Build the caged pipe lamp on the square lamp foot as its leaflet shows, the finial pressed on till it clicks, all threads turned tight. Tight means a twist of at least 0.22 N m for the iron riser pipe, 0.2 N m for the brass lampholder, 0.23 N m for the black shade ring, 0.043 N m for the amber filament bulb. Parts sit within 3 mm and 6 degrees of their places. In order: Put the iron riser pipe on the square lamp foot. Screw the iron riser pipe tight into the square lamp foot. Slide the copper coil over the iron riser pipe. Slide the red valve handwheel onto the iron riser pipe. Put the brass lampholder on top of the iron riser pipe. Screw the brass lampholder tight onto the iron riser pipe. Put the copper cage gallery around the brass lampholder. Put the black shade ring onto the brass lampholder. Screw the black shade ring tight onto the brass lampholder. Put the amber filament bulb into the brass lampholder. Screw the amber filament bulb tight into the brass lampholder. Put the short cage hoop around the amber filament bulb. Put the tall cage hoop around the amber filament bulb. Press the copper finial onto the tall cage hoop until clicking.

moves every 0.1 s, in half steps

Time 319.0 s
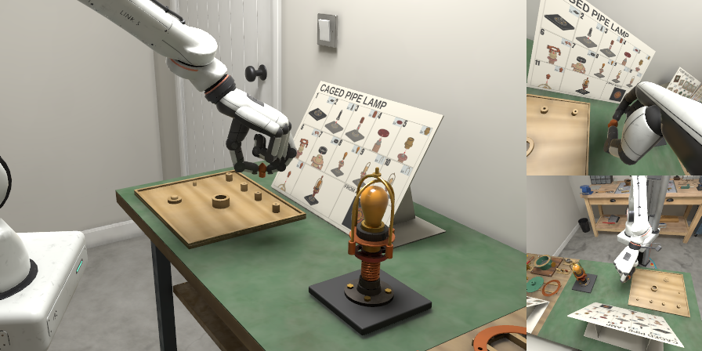C520 R503606532500600500600500502005t525548654i526584657m509564589r486560580l469560573e401490467

R551438419499520498500
R553440418497522499500
R553440418497522499500r499502499
R552444416497522499500
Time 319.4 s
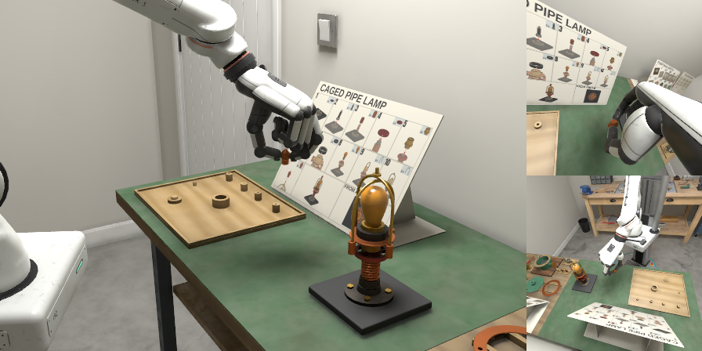C520 R515592512500600500599500485005t525548654i526584657m509564589r486561579l469560573e399489462

R553444415497522499500
R553444415499524498500
R553446415499524498500
R553448415497522499500
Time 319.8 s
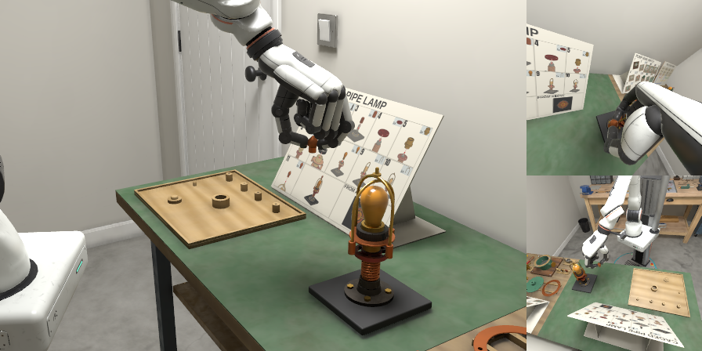C520 R527580493500600501595500468005t525548654i526584657m509564589r485561579l469560572e400489460

R556450415497522499500
R555452414497524499500
R557452410497524499500
R557458410499524498500
